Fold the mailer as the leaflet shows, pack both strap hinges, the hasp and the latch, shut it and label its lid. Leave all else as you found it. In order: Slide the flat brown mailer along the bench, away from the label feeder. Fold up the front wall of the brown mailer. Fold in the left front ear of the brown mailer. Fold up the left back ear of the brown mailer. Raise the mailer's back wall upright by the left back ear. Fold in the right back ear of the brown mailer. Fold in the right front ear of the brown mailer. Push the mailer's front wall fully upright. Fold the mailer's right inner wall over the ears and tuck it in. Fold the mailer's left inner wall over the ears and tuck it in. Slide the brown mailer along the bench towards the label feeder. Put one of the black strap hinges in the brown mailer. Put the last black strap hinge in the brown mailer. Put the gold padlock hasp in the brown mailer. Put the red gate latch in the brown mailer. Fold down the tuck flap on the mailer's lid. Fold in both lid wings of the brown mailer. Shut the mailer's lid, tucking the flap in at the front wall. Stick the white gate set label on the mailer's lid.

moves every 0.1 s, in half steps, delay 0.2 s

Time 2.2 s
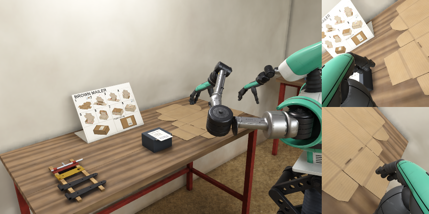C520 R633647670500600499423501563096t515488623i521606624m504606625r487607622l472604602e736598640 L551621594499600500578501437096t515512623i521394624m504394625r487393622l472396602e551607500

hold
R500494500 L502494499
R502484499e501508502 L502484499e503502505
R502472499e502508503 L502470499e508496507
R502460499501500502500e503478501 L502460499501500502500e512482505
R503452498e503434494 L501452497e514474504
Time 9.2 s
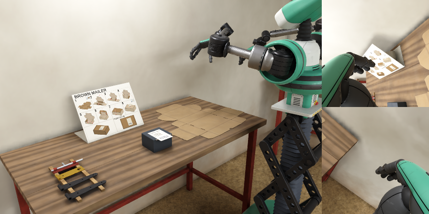C520 R648603736500600499431501572096t515488623i521606624m504606625r487607622l472604602e744540689 L557578671467585459587511452096t515512623i521394624m504394625r487393622l472396602e567549597

Lt500502500i500497499m500499500
Lt500508496i500490495m500494497r500497499l500499499
Lt500516491i500483489m500487492r500492495l499494496
Lt501519487i500480485m500480486r500482488l498487490
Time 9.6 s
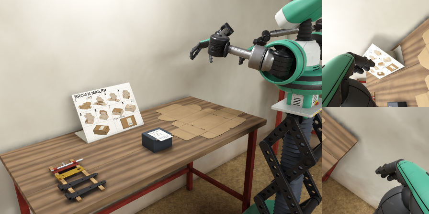C520 R648603735500600499431501572096t515488623i521606624m504606625r487607622l472604602e744540689 L557578670467585460587511452096t515514622i521393624m504393625r487393622l472396602e567549597

Lt502516488m500486489r500481486l498484486
Lt499509492i500491492m500491493l498485486
Lt498504496m500495495r500493494l499491490
Lt497501499m500496497r500497497
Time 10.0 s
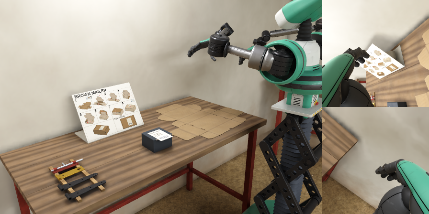C520 R648603736500600499431501572096t515488623i521606624m504606625r487607622l472604602e744540689 L557578670467585459587511452096t516534609i521372609m504374612r487374609l471383593e567549597

Lt500501499l499497496
Rt500498500i500503499m500501500 Lr500499499l499497496
Rt500492496i500510495m500506497r500503499l500501499
Rt499485491i500517489m500513492r500510495l499506496
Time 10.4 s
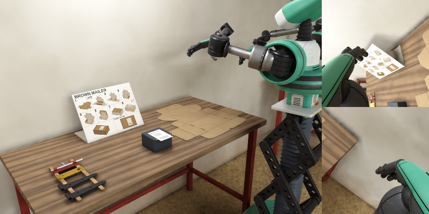C520 R648603736500600499431501572096t515488623i521606624m504606625r487607622l472604602e744540689 L557578670467585459587511452096t514536607i521370607m504370608r487370605l470378587e567549597

Rt501481487i500520485m500520486r500516490l498513490
Rt500484488m500514489r500517488l498516486
Ri500509492m500511491r500511491l498515486
Rt497496496r500507493l499509490
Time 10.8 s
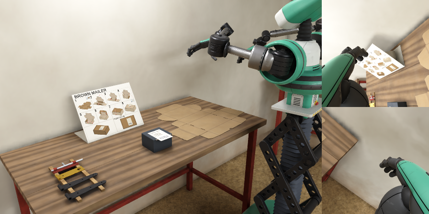C520 R648603736500600499431501572096t515470612i521624612m504623615r487619615l471613596e744540689 L557578670467585459587511452096t515537606i521370607m504370608r487369604l470377586e567549597

Rt499499498r500505495
Rt501499499l499504496
R503500501l499503496
R510502506
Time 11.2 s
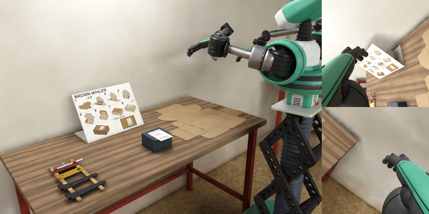C520 R648603736500600499431501572096t514464607i521630607m504630609r487630605l470622587e744540689 L557578670467585459587511452096t515537606i521370607m504370608r487369604l470377585e567549597

R520508516498502501500
R532514525497504502500e518520495
R544522530496502500500e524532494
R552532533494500501500e528548493
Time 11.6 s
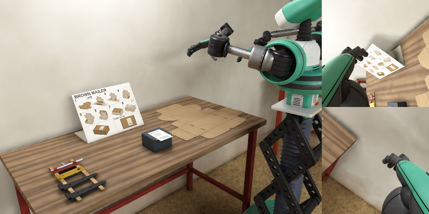C520 R651604738500600498432501573096t515464606i521630607m504630609r487631604l469625583e745542689 L557578670467585460587511452096t515537606i521370607m504370608r487369604l470376585e567549597

R553546530492500502500e527558494
R545562523490496503500e524566494
R532576512489490504500e514576497
R513588499487484505500e504588500 Le500496500
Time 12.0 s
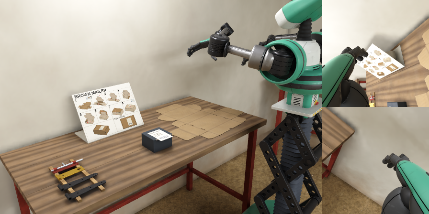C520 R661612744498600493432504573096t515464606i521630607m504630609r487631604l469625583e751552687 L557578670467585459587511452096t515537606i521370607m504370608r487369604l470376585e567549597

R489596485487478505500e491592505 Le500496500
R462604469488468507500e474596510
R432592456489460509500e456586515
R409592439490454508500e438582521
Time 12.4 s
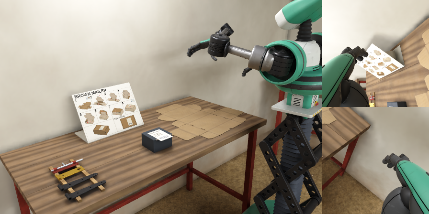C520 R662632742496598482422508562096t515464606i521630607m504630609r487631604l469625583e752571687 L557578670467585459587511452096t515537606i521370607m504370608r487369604l469376585e567549597

R388578430498448508500e424570524
R378564421502444508500e412558524
R375548416507440508500e406542525
R379534414511440508500e403524524
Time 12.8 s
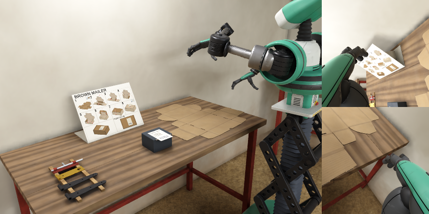C520 R641651729498597476404505529096t515464606i521630607m504630609r487631604l469625583e739588692 L557578670467585459587511452096t515537606i521370607m504370608r487369604l469376585e567549597

R388524418513442507500e405514519
R402512427517444506500e410504516
R416508435518448504500e417494512
R430504445518456504500e430488509
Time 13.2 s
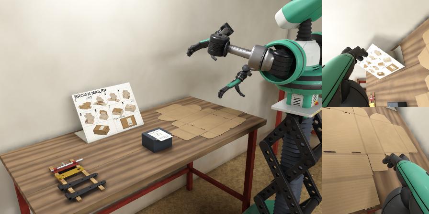C520 R616657711502599484401500485096t515464606i521630607m504630609r487631604l469625583e718595697 L557578670467585460587511452096t515537606i521370607m504370608r487369604l469376585e567549597

R444498458515464503500e441486505
R460498470514470501500e454488503
R472498479510478501500e467488502
R486498487505488502500
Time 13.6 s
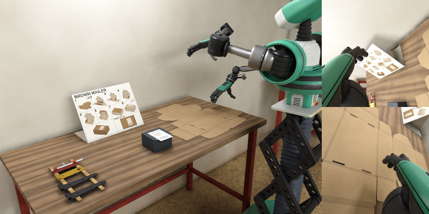C520 R602658701504600497411502454096t515464606i521630607m504630609r487631604l469625583e702593699 L557578670467585459587511452096t515537606i521370607m504370608r487369604l469376584e567549597

R495498496
hold
hold
hold
R506530499503490496500 L529528491503502496500t500495504i500507505m500505504r500505505l502505506e496504497
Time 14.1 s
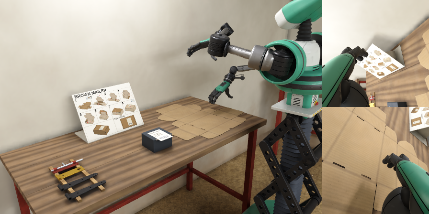C520 R599658699503600502415503447096t515464606i521630607m504630609r487631604l469625583e697591699 L557578670467585459587511452096t515537606i521370607m504370608r487369604l469376584e567549597

R512560498504480495500 L559558483503502494500t500489509i500512510m500511509r500511509l502510510e494506494
R511564499503482496500 L572570478503502494500t500489509i500513510m500512510r500512510l502511511e498498497
R507550501502490499500 L573568480502502492500t500491507i500512509m500512509r500513509l501511509e503482498
R504542503502496499500 L573568480504502491500t500494504i500507504m500511507r500511507l501504503e504492503
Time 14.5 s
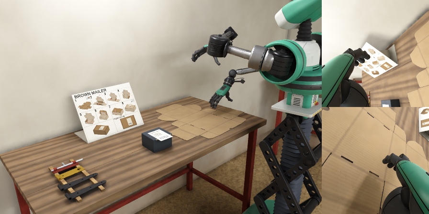C520 R601666699505600504420506440096t515464606i521630607m504630608r487631604l469625583e695594698 L565586668469587461587509451096t515529613i521378614m504377615r487377611l471383592e566550597

R503538501 L571568479504502491500t500495503i500507504m500506504r500506503l500505503e502514508
R500524500 L571570479504502491500t500496502m500505502r500504502e502528512
L569570480504502491500t500495503i500503502m500502501l500502502
L568570478502502492500t500497501i500504501m500503501
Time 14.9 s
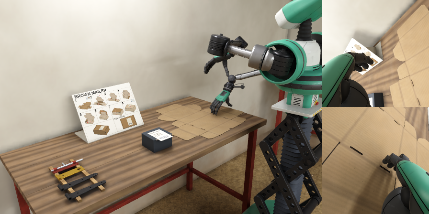C520 R601675699506600504422507438096t515464606i521630607m504630608r487631604l469625583e692597695 L581601664473590465586506449096t515521619i521389621m504389623r487388619l472391599e567549597

L570572477502502492500t500487503i500510503m500506501
R502498499 L570572477504502491500t500498501i500499500m500499500
L568572478504502491500i500496499m500498500
L568574478504502491500e519544522
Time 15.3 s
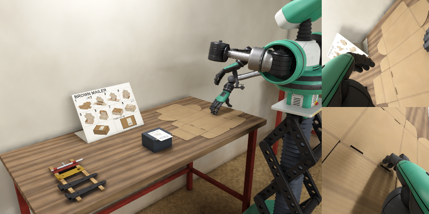C520 R601676699505600504422507438096t515464606i521630607m504630608r487631604l469625583e691598695 L596618659478592467585502448096t515511622i521396624m504394624r487390620l472392600e568557601

L570574477504502491500e522542522
L570574474502502492500e527546524
L574576473502502492500e528552521
L575576474504502491500e532552521
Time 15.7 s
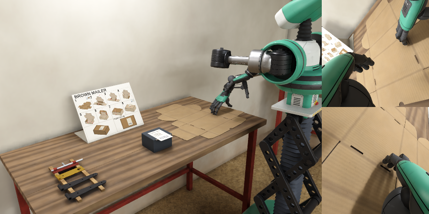C520 R601676699505600505422507438096t515464606i521630607m504630608r487631604l469625583e692598695 L611634654483594471584498446096t515515622i521391622m504391624r487390620l472392600e572567606

L574576473504502491500
L574576473504502491500
L569570475505502493500e536572503
L541544484e522556495
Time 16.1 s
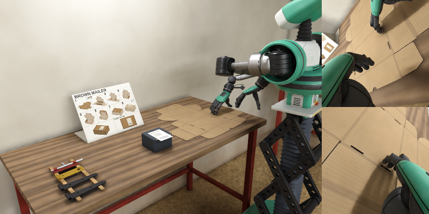C520 R601676699505600504422507438096t515464606i521630607m504630608r487631604l469625583e692598695 L627651649488596473583495445096t515515622i521391622m504391624r487390620l472392600e579579611

L514516492501500497500
hold
hold
hold
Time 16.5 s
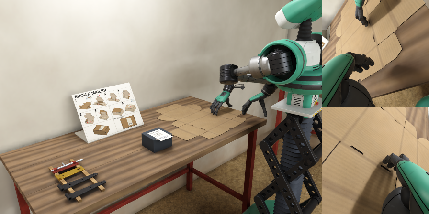C520 R601675699505600505422507438096t515464606i521630607m504630608r487631604l469625583e692598695 L635659646491596475583493444096t515515622i521391622m504391624r487390620l472392600e585589611

hold
R500504500
R500514500 L500498500
R500522500
R502524499
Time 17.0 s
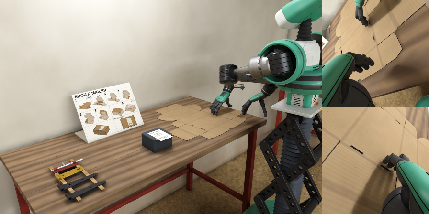C520 R601676699505600505422507438096t515464606i521630607m504630608r487631604l469625583e691598695 L634659646491596475583493444096t515515622i521391622m504391624r487390620l472392600e585589611

hold
R501516497
Ri500499500
Rm499498503
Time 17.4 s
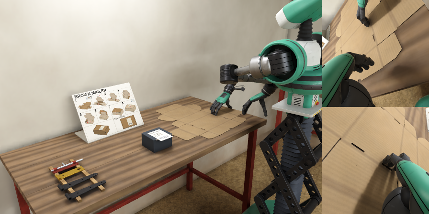C520 R601678699502600503422504438096t515464606i521631607m505631606r487631604l469625583e692600694 L635659646491596475583493444096t515515622i521391622m504391624r487390620l472392600e585589611

L498500501
Rm498498504
hold
R503514501m498498504
R507514505m498498504
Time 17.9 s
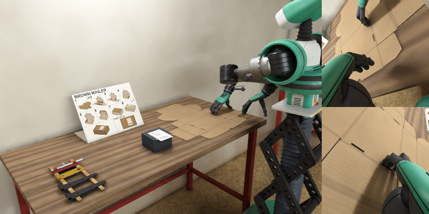C520 R601678699502600503422503438096t515464606i521630607m505631607r487631604l469625583e692600694 L635659646491596475583493444096t515515622i521391622m504391624r487390620l472392600e585589611

R516516512m498497504
R523514521m498495505
R530514529m498491506
R535514533m498488507
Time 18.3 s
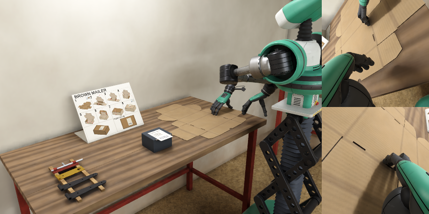C520 R603678700502600503422503437096t515464606i521630606m504637605r487631604l469625583e692600694 L634659646491596475583493444096t515515622i521391622m504391624r487390620l472392600e585589611

R536514535i500498502m499487507
R539514538m500486507
R539516538i500497503m500484507
R539516538m500483507
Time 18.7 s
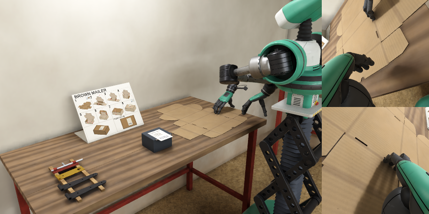C520 R608678707502600503422503437096t515464606i521632605m503637606r487631604l469625583e695600695 L634659646491596475583493444096t515515622i521391622m504391624r487390620l472392600e584589611

R539516538i500496503m500482507
R539518538m500482507
R534518532m500483507
Rm501483507
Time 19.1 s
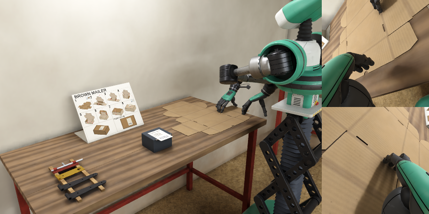C520 R615678713502600502422503437096t515464606i521631606m503634606r487631604l469625583e699599695 L634659646491596475583493444096t515515622i521391622m504391624r487390620l472392600e585589611

Ri500496503m501482507
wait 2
R511518508m501481508
L503500505 B501502498
R512518509506498490500m502481508 L506500506500498500500 B502505496
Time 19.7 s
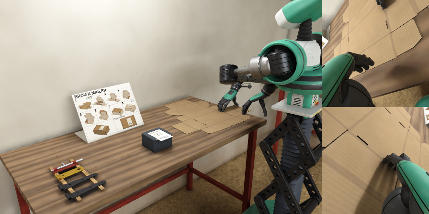C520 R617678716501600502422502437096t515464606i521630607m503633607r487631604l469625583e700599695 L634659646491596475583493444096t515515622i521391622m504391624r487390620l472392600e585589611

R512518509m502481508 L507500505 B502507494
R511518508506498490500m502480508 L507500505500496500500 B503509492
R513518507507496492500 L511500508 B503511490
R514518508 L514500508500496500500 B504513489
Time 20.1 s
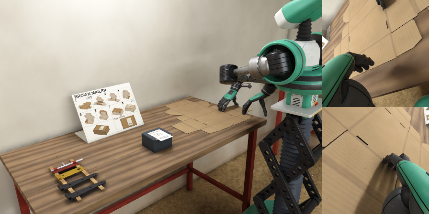C520 R617678716501600502422502437096t515464606i522629607m504632607r487631604l469625583e699599694 L635659646491596475582493444096t515515622i521391622m504391624r487390620l472392600e584589611

R515520510506496490500 L515500510500496500500 B504514488
R515520510506494490500i499498501 L515500510500494500500 B505514487
R515520510506494490500 L517500509500494500500 B505514487
R515520510506496490500i499499501m502480507 L517500511498494501500 B505514487
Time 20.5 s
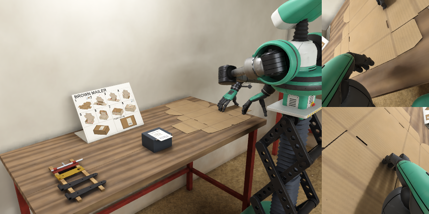C520 R617678716501600502422502437096t515464606i522629608m504631608r487631604l469625583e697599691 L635659646491596475582493444096t515515622i521391622m504391624r487390620l472392600e583591613

R515518510506496490500 L516500512 B504514488
R515518510506496490500i498499501 L515500510499496498500 B504513489
R515518510506496490500 L514502508499496498500 B504512490
R514520508 L511502508500496500500 B503510491
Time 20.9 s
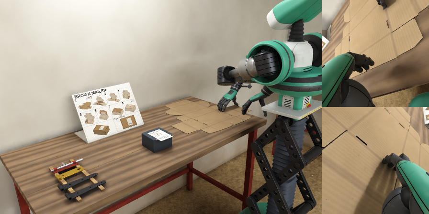C520 R617678716501600502422502437096t515464606i522629608m504631608r487631604l469625583e694599687 L634659646490596475583494444096t515515622i521391622m504391624r487390620l472392600e583592615

R514520508504498491500i499500500 L510500506 B502508493
L508500507500498500500 B502506495
Ri499500500m501483507 L506500506 B501504496
R513518507506500490500
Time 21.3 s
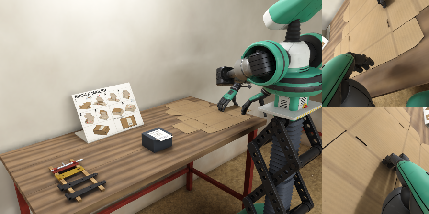C520 R616678716501600502422502437096t515464606i521629607m504629608r487631604l469625583e692599684 L634659646491596475582493444096t515515622i521391622m504391624r487390620l472392600e582593616

Rm501483508
hold
Rm501484508
Ri500500501
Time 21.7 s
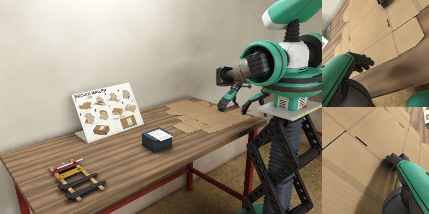C520 R617678716501600503422502438096t515464606i520629607m504629608r487631604l469625583e691599683 L634659646491596475582493444096t515515622i521391622m504391624r487390620l472392600e581593616

hold
hold
R501502502500500500500m501484508
R510506513
R524514530i501500500m501489505
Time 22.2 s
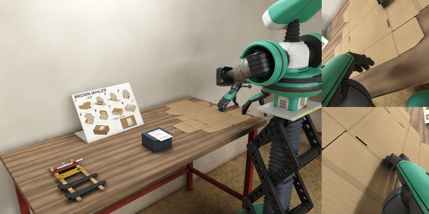C520 R617678716501600503422502438096t515464606i520630607m504630608r487631604l469625583e692599683 L634659646491596475582493444096t515515622i521391622m504391624r487390620l472392600e581593616

R525516528i501500499m500493503
R518516515m499493503
Rm498493504
Rm498492504
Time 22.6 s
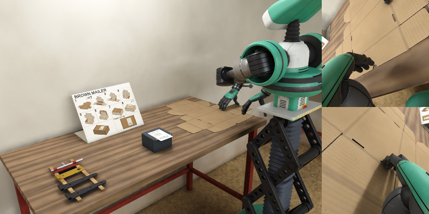C520 R619678720498600501422499437096t515464606i521630608m506626611r487631604l469625583e691599683 L634659646491596475582493444096t515515622i521391622m504391624r487390620l472392600e581593616

R506512503m498492504
R501496497m498493504 L499516507500504500500e502510495
R494476490m498493504 L500536512500510500500e505526488
R475468468502504495500m498495502 L503550510500510500500e510544481
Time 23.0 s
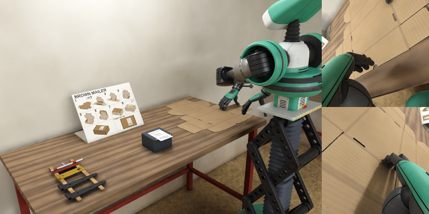C520 R619678720498600501422500437096t515464606i521630607m505628610r487631604l469625583e691599683 L634659646491596475582493444096t515515622i521391622m504391624r487390620l472392600e581593616

R453474439499504498500m500503498 L507558501e515556473
R441480423497504499500m501508496 L507542496e512542477
R437484420497506499500m501508496 L503516496e506518490
R445494430498506501500
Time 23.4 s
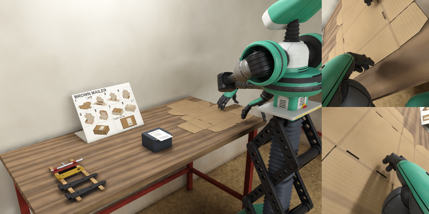C520 R614673713501600502421502439096t515463606i521630607m503622612r487631604l469625583e695598684 L635669648489596475579493439096t515515622i521391622m504391624r487390620l472392600e584602612

R456506446
R474522466498502501500
R489536485 L500500500
R498530497
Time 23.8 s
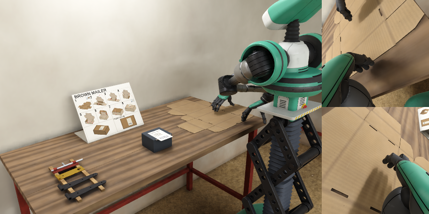C520 R603672698501600501419501442096t515463606i521630607m504630609r487631604l469625583e693599683 L635671647490596475579493439096t515515622i521391622m504391624r487390620l472392600e584604611

R500512500
hold
hold
hold
